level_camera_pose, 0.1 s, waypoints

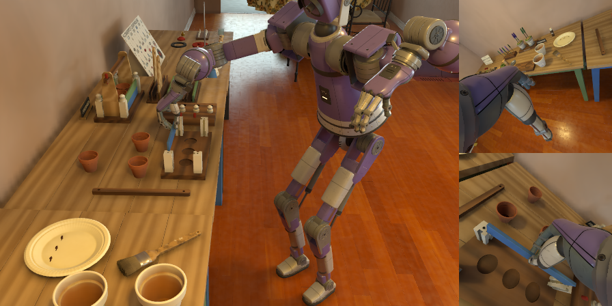R -196 737 1369, 20 98 -1, -98 20 -2, 3, tips 16 38 125, 21 56 123, 5 55 122, -12 64 122. L 348 471 925, 0 100 0, 84 0 54, 96, tips 15 12 123, 21 -106 124, 4 -106 125, -13 -107 122. Base. Camera 1663, 1 53 85, 100 -1 0
R451684592520598499402520498003t500500500i500500500m500500500r500500500 L587618481500600500584500554096t500500500i500500500m500500500r500500500 B500500500

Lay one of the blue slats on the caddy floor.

R451687592520598499402520498000t501517494i500492497m500493496
